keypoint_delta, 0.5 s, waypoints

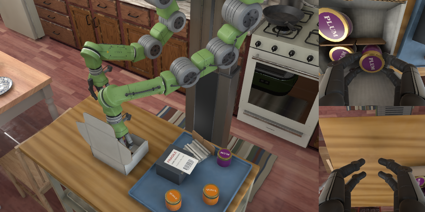R -314 881 1064, 0 100 0, 80 0 -60, 30, tips 18 -23 146, 18 23 146, -18 23 147, -18 -23 147. L -205 919 760, 1 98 -22, 82 -14 -56, 45, tips 19 30 146, 18 -30 146, -18 -27 146, -18 28 146. Base. Camera 1004, -3 67 75, 100 4 0

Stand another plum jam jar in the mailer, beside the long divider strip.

R501500501496499502503499497t500500500i500501500m500500500r500500500 L501527506493499503515497487t500499500i500503500m500502500r500498500 B500500500
